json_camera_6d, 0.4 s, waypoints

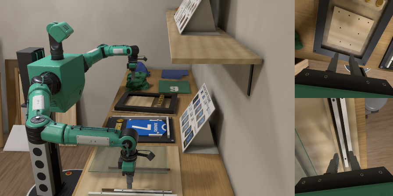R -73 356 1196, 0 93 36, -5 36 -93, 30. L -104 -148 2125, 0 93 36, -5 35 -93, 30. Base. Camera 831, -1 -93 -36
{"right": {"position": [-0.073, 0.356, 1.196], "rotation": [0.999, 0.019, -0.048, -0.052, 0.362, -0.931], "gripper": 0.030}, "left": {"position": [-0.104, -0.148, 2.125], "rotation": [0.999, 0.012, -0.046, -0.047, 0.355, -0.934], "gripper": 0.030}, "base": [0.000, 0.000, 0.000]}

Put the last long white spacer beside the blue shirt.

{"right": {"position": [-0.084, 0.341, 1.188], "rotation": [0.999, 0.018, -0.048, -0.052, 0.362, -0.931], "gripper": 0.030}, "left": {"position": [-0.104, -0.148, 2.125], "rotation": [0.999, 0.012, -0.046, -0.047, 0.355, -0.934], "gripper": 0.030}, "base": [0.000, 0.000, 0.000]}
